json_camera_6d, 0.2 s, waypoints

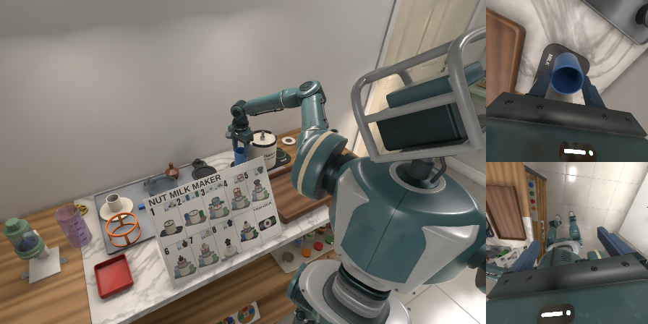R 634 -115 660, 0 79 62, 75 41 -52, 110. L -10 -46 1293, 1 79 62, -71 -43 56, 56. Base. Camera 1734, 0 -79 -62
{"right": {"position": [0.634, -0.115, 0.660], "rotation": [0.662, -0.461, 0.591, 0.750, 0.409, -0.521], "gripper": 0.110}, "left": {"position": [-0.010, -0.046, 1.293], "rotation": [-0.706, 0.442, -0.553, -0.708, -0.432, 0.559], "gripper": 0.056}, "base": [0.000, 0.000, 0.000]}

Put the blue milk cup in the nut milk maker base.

{"right": {"position": [0.634, -0.115, 0.660], "rotation": [0.662, -0.461, 0.591, 0.750, 0.409, -0.521], "gripper": 0.110}, "left": {"position": [-0.008, -0.045, 1.296], "rotation": [-0.706, 0.442, -0.553, -0.708, -0.432, 0.559], "gripper": 0.051}, "base": [0.000, 0.000, 0.000]}
